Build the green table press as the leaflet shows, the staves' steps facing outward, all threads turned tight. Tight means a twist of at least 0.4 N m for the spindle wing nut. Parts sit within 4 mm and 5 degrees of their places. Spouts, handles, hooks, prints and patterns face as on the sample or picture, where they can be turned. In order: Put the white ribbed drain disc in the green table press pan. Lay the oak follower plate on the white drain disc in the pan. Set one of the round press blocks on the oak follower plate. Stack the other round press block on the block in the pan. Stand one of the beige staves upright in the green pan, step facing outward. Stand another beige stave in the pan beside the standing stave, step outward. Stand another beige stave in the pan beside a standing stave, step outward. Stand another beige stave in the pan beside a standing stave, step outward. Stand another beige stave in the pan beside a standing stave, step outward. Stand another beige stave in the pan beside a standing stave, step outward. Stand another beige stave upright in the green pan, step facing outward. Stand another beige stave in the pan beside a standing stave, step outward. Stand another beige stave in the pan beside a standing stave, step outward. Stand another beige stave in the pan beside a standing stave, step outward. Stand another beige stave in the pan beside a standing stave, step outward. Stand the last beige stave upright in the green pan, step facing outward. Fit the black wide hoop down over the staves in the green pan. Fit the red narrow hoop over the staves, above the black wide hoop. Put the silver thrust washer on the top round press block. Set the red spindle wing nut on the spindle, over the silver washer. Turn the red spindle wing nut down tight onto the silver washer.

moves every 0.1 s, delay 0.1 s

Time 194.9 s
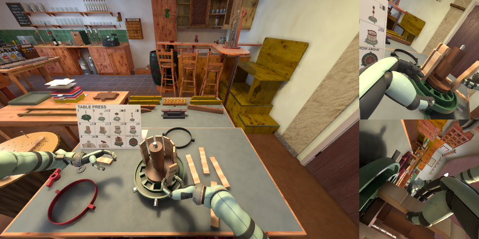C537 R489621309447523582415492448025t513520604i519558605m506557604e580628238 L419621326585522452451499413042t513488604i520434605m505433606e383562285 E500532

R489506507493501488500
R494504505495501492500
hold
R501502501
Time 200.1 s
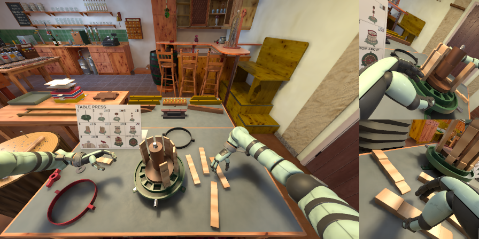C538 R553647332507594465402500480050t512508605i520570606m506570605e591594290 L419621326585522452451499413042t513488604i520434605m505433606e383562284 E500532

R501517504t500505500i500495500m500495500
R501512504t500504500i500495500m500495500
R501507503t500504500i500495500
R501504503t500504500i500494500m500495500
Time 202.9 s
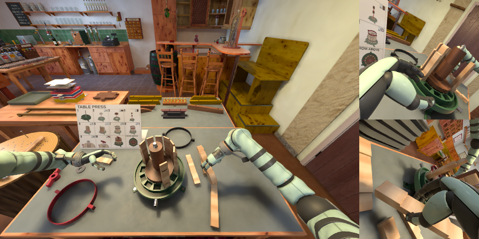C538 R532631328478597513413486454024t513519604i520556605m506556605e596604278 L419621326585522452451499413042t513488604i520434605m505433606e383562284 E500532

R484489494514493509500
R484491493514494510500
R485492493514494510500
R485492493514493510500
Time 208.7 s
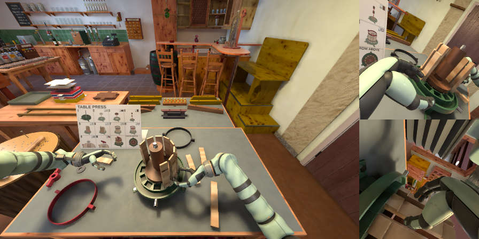C538 R500626315421541545449496414042t512511605i520565605m506566606e581623259 L419621326585522452451499413042t513488604i520434605m505433606e383562285 E500532

R511507505487505490500
R511508507486506489500
R511508507486506489500
R510508507486505489500e511493506
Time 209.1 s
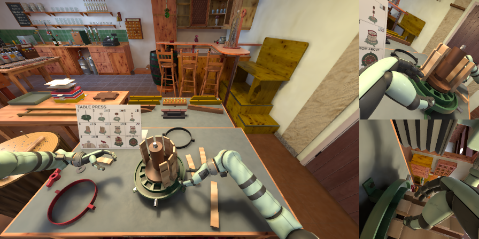C538 R506629316432561541441487420043t513511604i520567605m506567606e586619263 L419621326585522452451499413042t513488604i520434605m505433606e383562285 E500532

R510508507486506490500
R510507507486506490500
R510507506486506489500
R509507506486506489500
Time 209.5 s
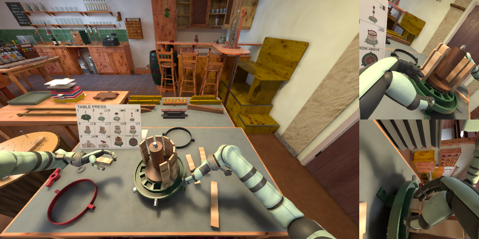C538 R510632318446578531432481429043t513511604i520567605m506567606e590614269 L419621326585522452451499413042t513488604i520434605m505433606e383562285 E500532

R508506506487506489500
R507505506487506489500
R506505507486506490500
R506505507486506490500
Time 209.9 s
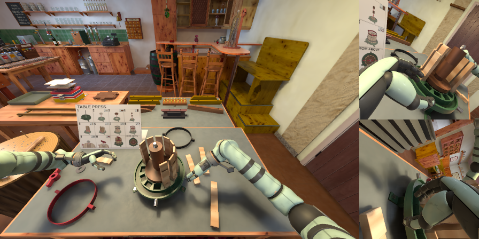C538 R514634319464591518422480441043t513511604i520567605m506567606e592609276 L419621326585522452451499413042t513488604i520434605m505433606e383562285 E500532

R506505507486506489500
R505505508486506489500
R505506508486506490500
R504507508486506490500
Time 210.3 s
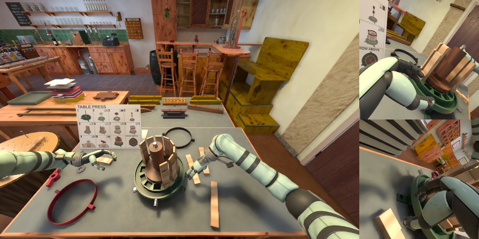C538 R517636321480598499414482452043t513511604i520567605m506567606e591603283 L419621326585522452451499413042t513488604i520434605m505433606e383562284 E500532

R503507509486506489500
R502508510486506489500
R502509511487506490500
R501510512487506490500
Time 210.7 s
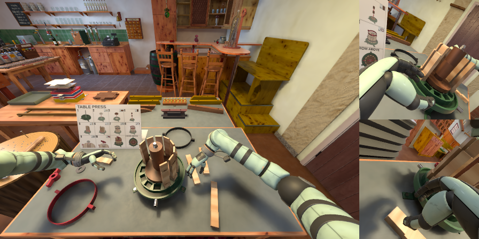C538 R519639323495598479407487464043t513511604i520567605m506567606e586597291 L419621326585522452451499413042t513488604i520434605m505433606e383562284 E500532

R500512513487506490500
R499512513488506491500
R499511512490505492500
R499510511494503494500
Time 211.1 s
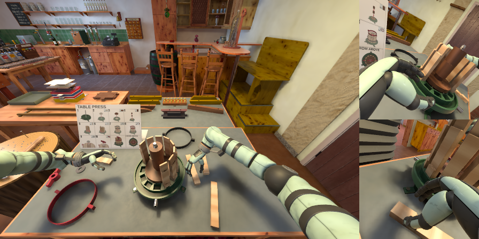C538 R519642327506591459403495475043t513511604i520567605m506567606e576593297 L419621326585522452451499413042t513488604i520434605m505433606e383561284 E500532

R500508509497502496500
R500505506498501498500
R500503504
hold
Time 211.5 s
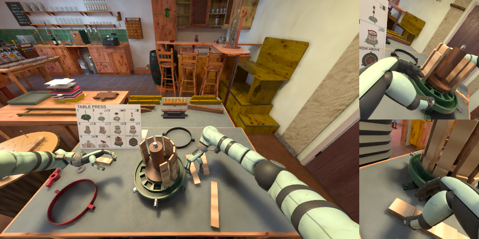C538 R519645329510587452402500479043t513511604i520567605m506567606e570592300 L419621326585522452451499413042t513488604i520434605m505433606e383561284 E500532

hold
R501507504t500503500i500499500m500499500
R501512504t501510499i500496500m499495499
R500516504t500503500i500499500m499498500
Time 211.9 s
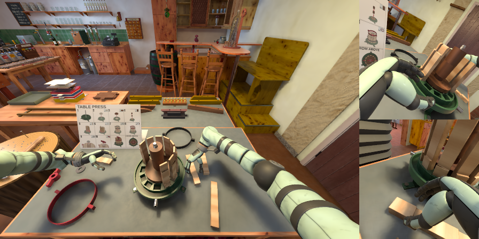C538 R519646329510587453402500479041t513512604i520567605m506566605e570592300 L419621326585522452451499413042t513488604i520434605m505433606e383561284 E500532

R500519504t501510499i500495500m499495499
R500516505501500500500t500497500i500499500m500501500
R500512505
Ri500501500
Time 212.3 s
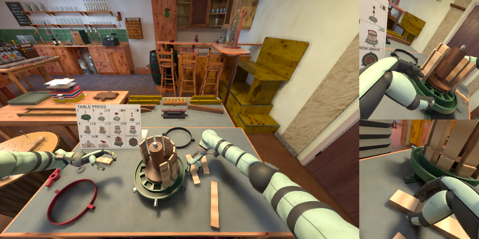C538 R519652329510588453402500479031t513518604i520563605m505562605e566594299 L419621326585522452451499413042t513488604i520434605m505433606e383561284 E500532

R500504504
hold
Rm500502501
Rt500503500i500497500m500499500
Rt500505500i500495500m500496500
R500504505
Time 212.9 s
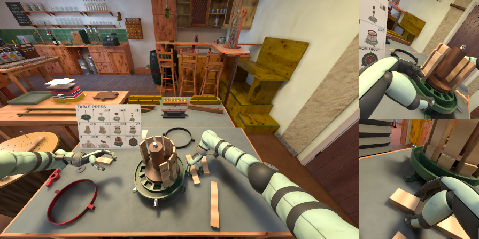C538 R519652329510588453402500479034t513515604i520562605m505563605e566594299 L419621326585522452451499413042t513488604i520434605m505433606e383561284 E500532

Rt500504500i500495500m500496500
Rt500503500i500495500m500496500
Rt500498500i501500500m500496500
Ri500501500m500496500
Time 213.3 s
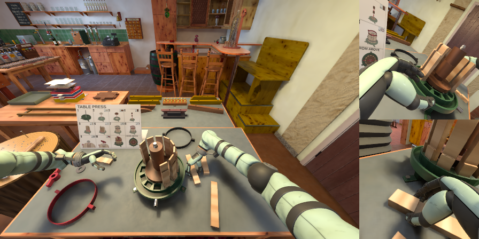C538 R519652329510588453402500479028t513518604i520558606m505559605e565594299 L419621326585522452451499413042t513488604i520434605m505433606e383561284 E500532

R501504504t500505499i500497499m500499499
Rt501515497i499492498m500496498
R500502505t502523494i499488497m499493497
R499498506499500500500t502522494m499491497
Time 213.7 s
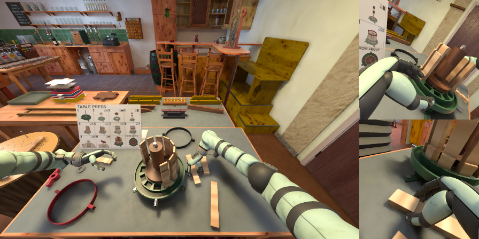C538 R519652329510588453402500479026t513519604i520557605m506558604e566594299 L419621326585522452451499413042t513488604i520434605m505433606e383561284 E500532

R500493505500499500500t501514497i499491498m500494499
R501488503502499500500
R501483502505500501500m500494498
R502479501509500502500t502517496i498491498m499493498
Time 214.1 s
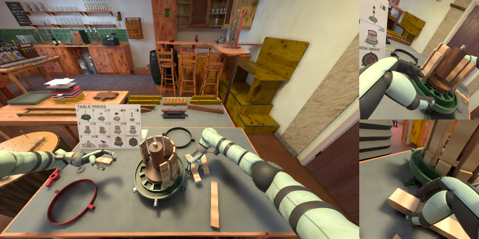C538 R519647329511589455402501478025t513520604i521557605m506558605e569593299 L419621326585522452451499413042t513488604i520434605m505433606e383561284 E500532

R503477499512500503500t502519495i498490497m499492497
R503477497515500503500t502521494i498489497m499491497
R502477495517500503500i499488497
R501479493517500504500
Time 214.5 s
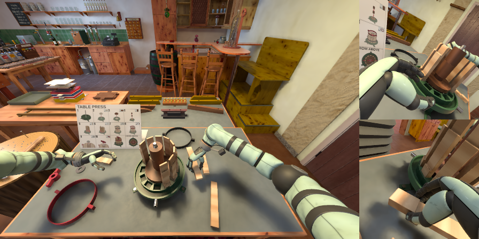C538 R520637328508597475402502478025t513520604i520557605m505558605e583592296 L419621326585522452451499413042t513488604i520434605m505433606e383561284 E500532

R499480490517499504500
R497482487517499503500
R495485484517500503500
R494487482517500504500
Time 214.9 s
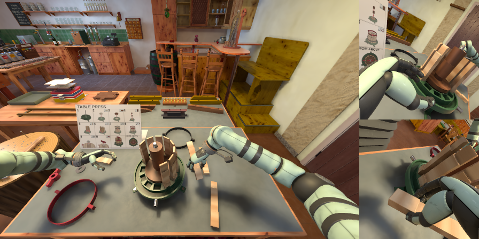C538 R519627323503600503402504479025t513520604i521557605m505558605e595592290 L419621326585522452451499413042t513488604i520434605m505433606e383562284 E500532

R491489479517500503500e515510480
R489492476518500502500
R485494474518500503500
R483497473517500503500
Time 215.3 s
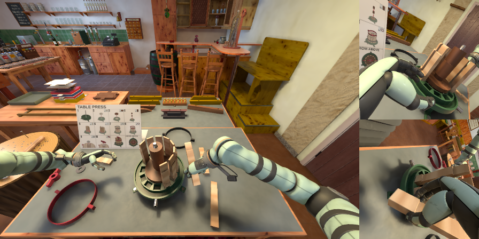C538 R514622314500595531402506481025t513520604i521557605m505558605e600596282 L419621326585522452451499413042t513488604i520434605m505433606e383562285 E500532

R480499473517500502500
R477501474518501502500e482529482
R475503477518502502500e475534479
R474503481518502501500t502514497i498492498m500494498e470533479
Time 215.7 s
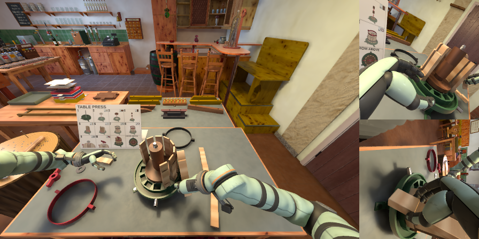C538 R504621302497583555402507484025t513520604i521557605m505558605e596606275 L419621326585522452451499413042t513488604i520434605m505433606e383562285 E500532

R472503486518502501500
R472504491518503501500t502515496i498491498
R472504496518503501500t502518495i499490497m500493497
R472503499518503501500t501520494i499489497m500492497
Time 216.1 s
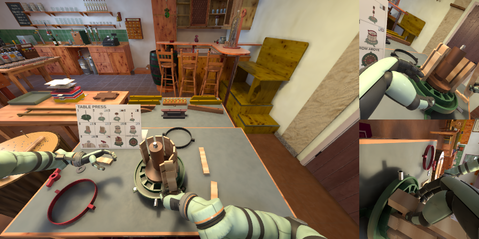C538 R492621297499565576401510490025t513519604i519557606m505557605e583618269 L419621326585522452451499413042t513488604i520434605m505433606e383562285 E500532

R472504502517503501500t501521494i499488497
R473504505517503500500m500492497
R477505508515502500500
R482507510512502500500
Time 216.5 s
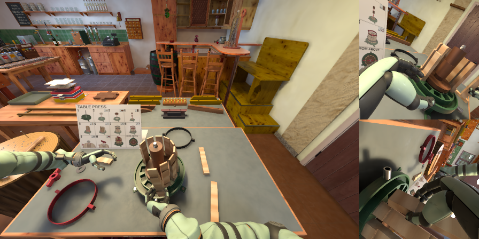C538 R479621298503543590401510498025t513520604i520557606m505557605e571622266 L419621326585522452451499413042t513488604i520434605m505433606e383562285 E500532

R488508512508501500500e489500503
R493507513505500501500e494499504
R498506511e497500500
R500505507500500500500t501514496i499492497m500495498e498501497
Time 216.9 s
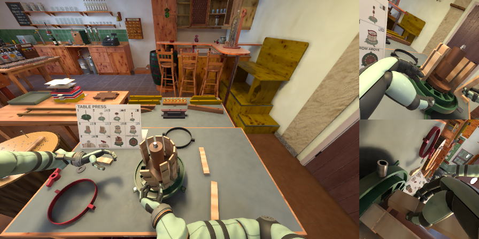C538 R474623303504533594400509501025t513520604i520557606m505557605e567621269 L419621326585522452451499413042t513488604i520434605m505433606e383561285 E500532

R501504504
hold
Ri499492498
hold
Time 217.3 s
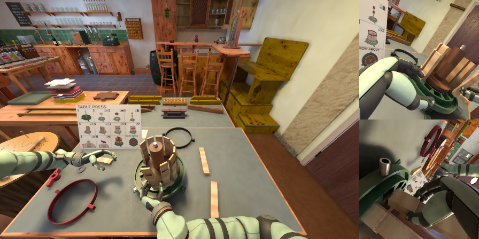C538 R474624304504533594400510501025t513519604i520557605m506558605e567621270 L419621326585522452451499413042t513488604i520434605m505433606e383562285 E500532

hold
R501503503502500500500
R500505504503500501500
R500506504503500501500
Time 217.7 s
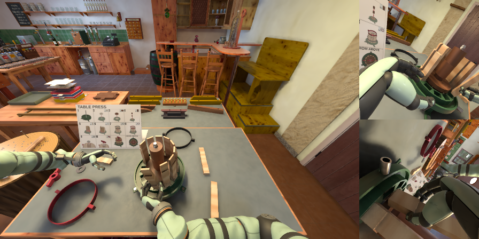C538 R474625305504531595400509501025t513520604i520557605m506558605e567621271 L419621326585522452451499413042t513488604i520434605m505433606e383562285 E500532

R501506504502500501500
R501507503501500501500
R500507501
R497505498
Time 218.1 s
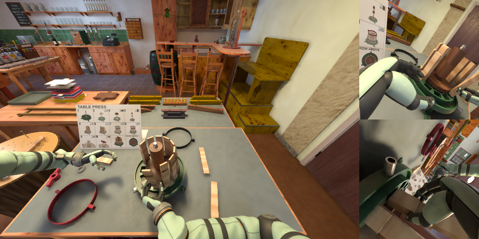C538 R474627306504529596400508502025t513520604i520557605m506558605e568620271 L419621326585522452451499413042t513488604i520434605m505433606e383562285 E500532

R494503497
R497504500496500502500
R502505505492500505500t503516496i499491498m499494498
R506506508489500506500t504518495m499492497
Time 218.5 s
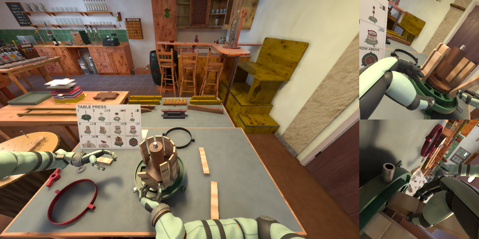C538 R473628305503533594400506502025t511519604i520557605m506558605e566621270 L419621326585522452451499413042t513488604i520434605m505433606e383562285 E500532

R506505509488499507500t505520494i498490497m499491497
R504504506492499505500t504521494i498489497
hold
hold
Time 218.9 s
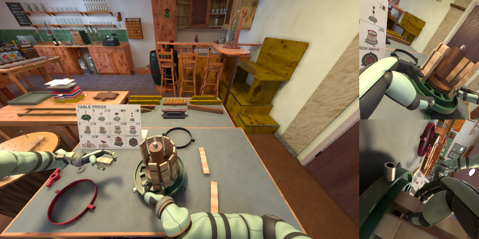C538 R474630307499545589400498500025t513520604i520557605m505557605e570620270 L419621326585522452451499413042t513488604i520434605m505433606e383562285 E500532

hold
R501508501t501511498i499494499m500496499
R501513501t500500499i499500500m500499500
R501510501t500499500i500501500m500501500e499503496
Rt500498500i500502500m500502500e499502497
